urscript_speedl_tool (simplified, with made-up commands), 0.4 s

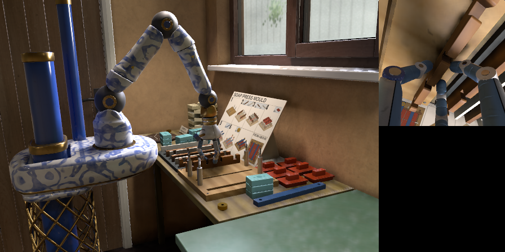R 76 427 1296, 4 100 1, -37 1 93, 32, tips 0 -25 146, 19 12 146, -22 12 147. Base. Camera 468, -1 21 98, 100 4 0

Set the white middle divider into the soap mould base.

speedl(in_tool([-0.001, 0.002, -0.021, 0.00, 0.00, 0.00]), a=5)
rq_move(199)
set_thumb([0.000, 0.000, 0.000])
set_index([0.000, 0.000, 0.000])
set_middle([0.003, 0.000, -0.002])
set_base([0.000, 0.000, 0.000])
